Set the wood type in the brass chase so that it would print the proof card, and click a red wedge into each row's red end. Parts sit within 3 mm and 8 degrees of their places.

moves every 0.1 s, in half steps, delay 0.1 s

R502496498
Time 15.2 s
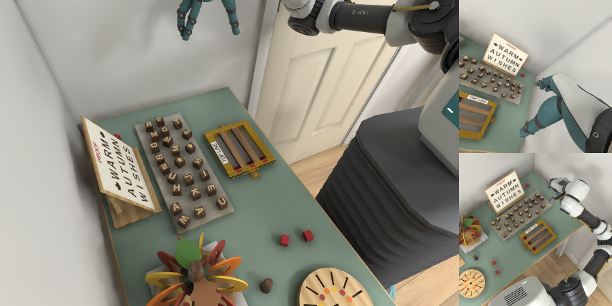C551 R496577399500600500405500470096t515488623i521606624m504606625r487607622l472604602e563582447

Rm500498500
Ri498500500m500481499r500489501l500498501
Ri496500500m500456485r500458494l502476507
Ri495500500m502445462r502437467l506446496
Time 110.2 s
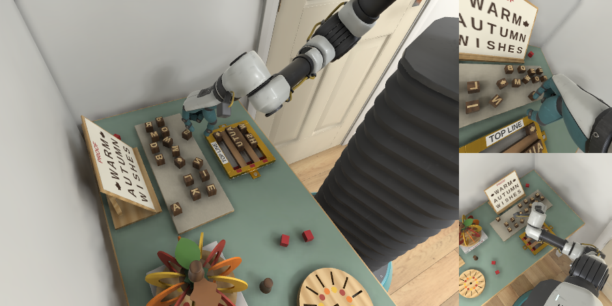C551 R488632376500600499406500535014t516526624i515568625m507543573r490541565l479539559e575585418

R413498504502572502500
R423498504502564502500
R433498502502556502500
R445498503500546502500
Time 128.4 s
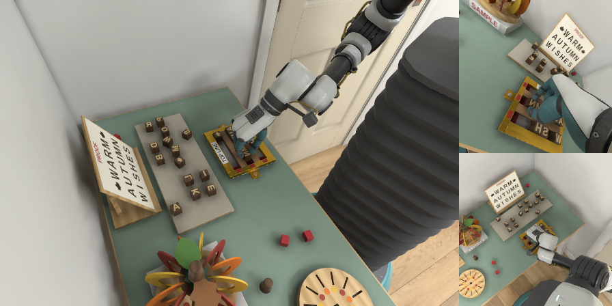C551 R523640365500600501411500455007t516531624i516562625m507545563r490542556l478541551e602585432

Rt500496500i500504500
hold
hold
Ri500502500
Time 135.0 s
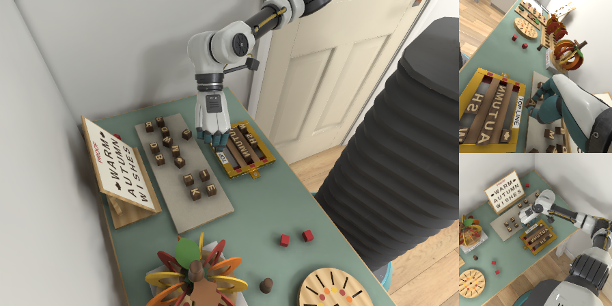C551 R504630365499600500525500403007t515532624i515561625m506545563r490542557l478541551e555563437

R516516529502472500500
R509512513
R502506502
R500500500500500500500
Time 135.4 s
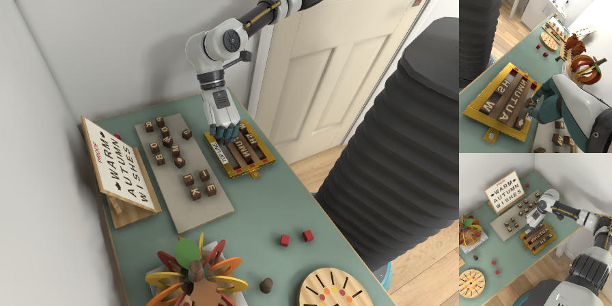C551 R508633372499600500547500412007t515532624i515561625m506545563r490542556l478542551e555562439

hold
hold
R502498498
hold
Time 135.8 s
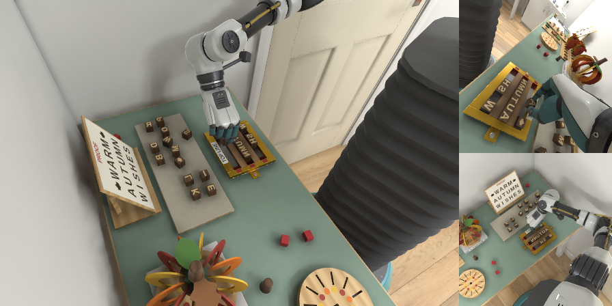C551 R508634372499600500547500412007t515532624i515561625m506545563r490542556l478542551e555562438

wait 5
R502498498
hold
hold
hold
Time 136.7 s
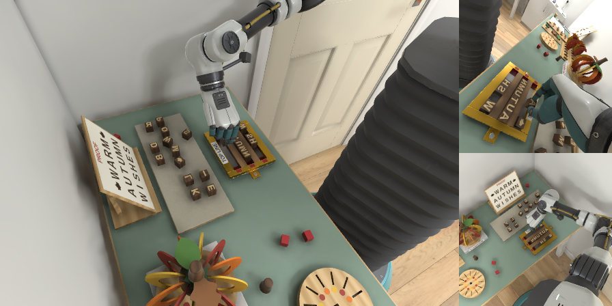C551 R508634372499600500547500412007t515532624i515561625m506545563r490542556l478542551e555562438

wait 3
R502498498500500498500
R499500496499502496500
R497502496
R498506498
R500508498
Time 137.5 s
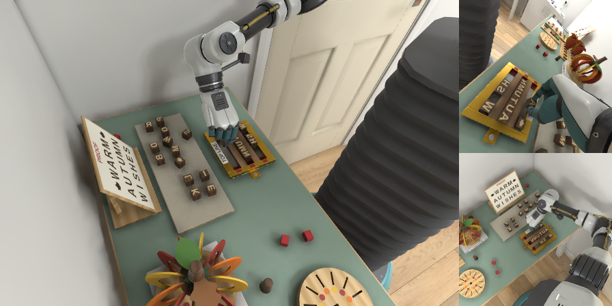C551 R508635372501600499546499411007t515532624i515561625m506545563r490542556l478542551e555563437

R502508498
R502508500
R502510500
R502510500
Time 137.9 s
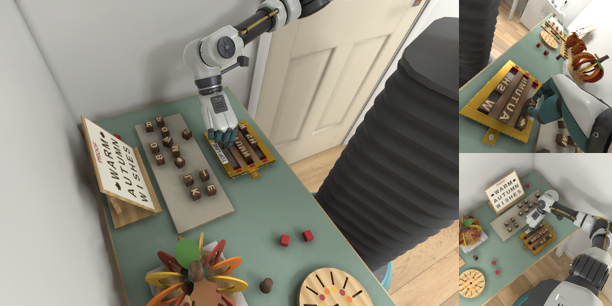C551 R507637372501600499546499411007t515532624i515561625m506545563r490542556l478542551e555565435

R502508498
R502508498
R502506498
hold
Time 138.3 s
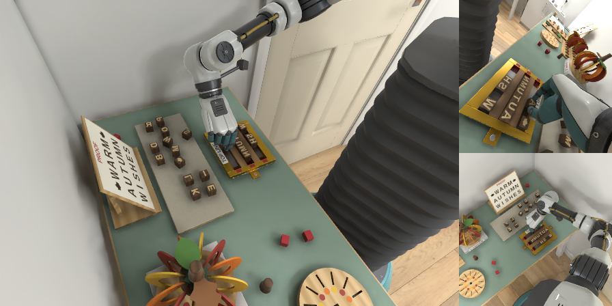C551 R508639372501600499546499411007t515532624i515561625m506545563r490542556l478542551e556567434

R502498500
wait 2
Rt501509498i501491498r500501500
R502498498t500503499i500497499
Rt500499500i500501500r500499500
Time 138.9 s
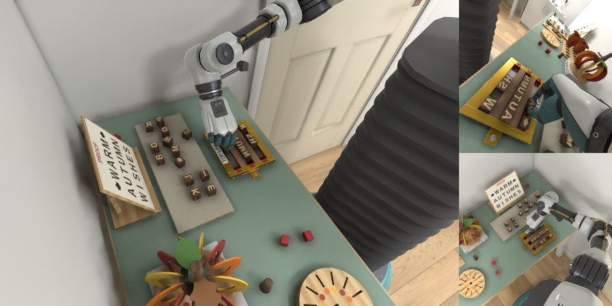C551 R508640372501600499546499411007t515532624i515562625m506545563r490542556l478542551e556567433

Rt500497500i500503500r500499500
R502498500t500496500i500504500
hold
Ri500503500m500499503r500499502l500499502
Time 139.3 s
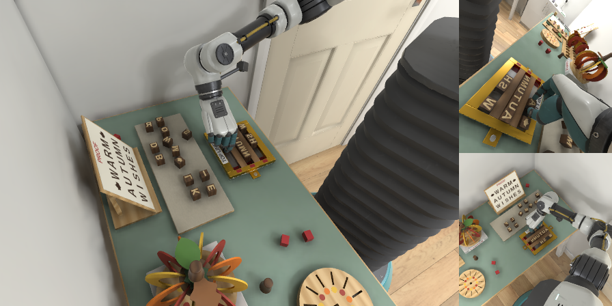C551 R508640372501600499546499411011t515529624i515565626m506545563r490542556l478542551e556568433

R502492500r500499506l500499503
R502478500t500499500m500500506l501498506
R496466489500500502500m500500505l501499504
R486458462497500507500r500500502l500500503
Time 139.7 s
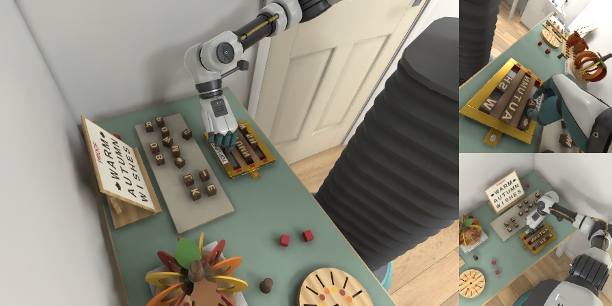C551 R508639372501600499546499411014t515527624i515568626m506544566r490540561l478541554e556566434

R474462434495502513500m500500502r500500502l500500502
R462478406491504518500m500500502r500500502
R459490398492502520500m500500502r500500502
R466496415493502516500m500500502r500500502l500500501
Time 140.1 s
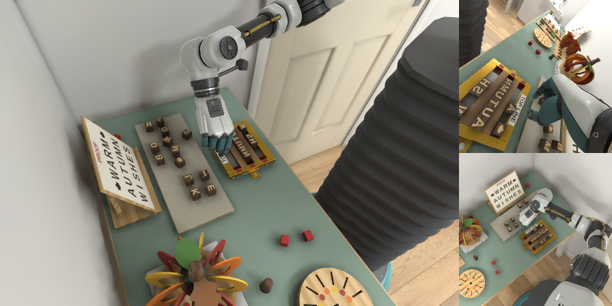C551 R502632360493600496545500411015t515526624i515568626m506544570r490541564l478540558e555570428

R479500445496502511500m500500502r500500502
R491504477
R499502494m500500502l501499501
hold
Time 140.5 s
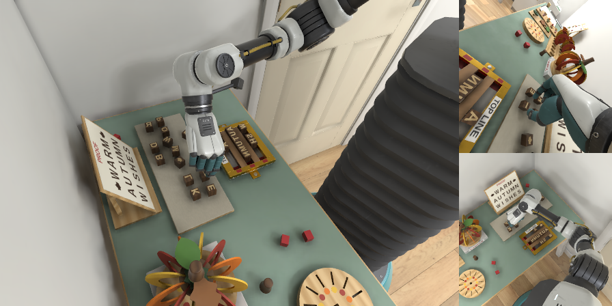C551 R496633347485599493544500410015t515526624i515568626m507544573r490540566l478540559e556576415

R504498501
hold
hold
R502506498
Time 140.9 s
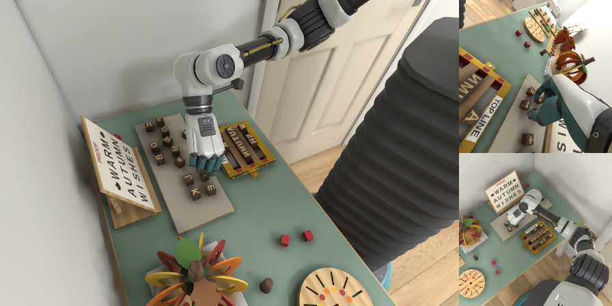C551 R496633347485599493544500410015t515526624i515568626m507544574r490540566l479539559e556576415

R500518498498500500500
R500522500
R502520500
R502514500
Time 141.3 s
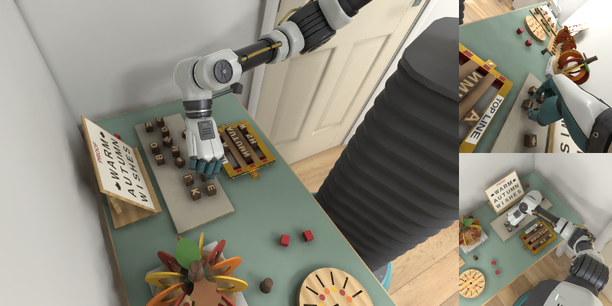C551 R496637347485599492544499410015t515526624i515568626m507544574r490540566l479539559e556577414

R502510500
hold
hold
hold
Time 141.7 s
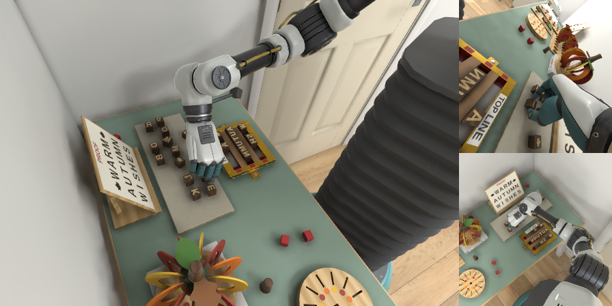C551 R496639347485598492544499410015t515526624i515568626m507544574r490540566l479539559e557578412

R502498500t500504500i500494500
hold
Rt500504500i500494500
Rt500504500i500494500
Rt501500500i500497499
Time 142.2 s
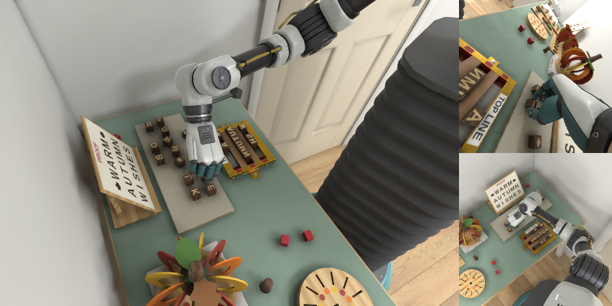C551 R496639347485598492544499410009t515529624i515563626m507544574r490540566l479539559e557578412

Rt501504499i501493498m500499499r500500499l500500499
Rt501509497i502490496m500500497r500500497l500500497
R502492500t501513496i502489496l501500497
R502480500m500500497r500500497
